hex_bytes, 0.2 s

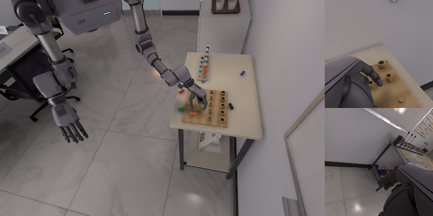R -423 607 418, 0 100 0, 52 0 -86, 96, tips 15 -12 123, 26 105 124, 5 106 125, -16 106 122, -40 102 103. L 127 786 637, -6 93 -37, -97 2 23, 34, tips 15 -13 124, 23 -80 125, 5 -43 73, -11 -40 65, -27 -37 59. Base. Camera 849, -8 77 63, 100 10 0

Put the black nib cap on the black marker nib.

8008008008008008000008008008008008008008008008008008008008008008007165F37957C2683B51A5B80080080080080080080080080080280380C800800800800800800
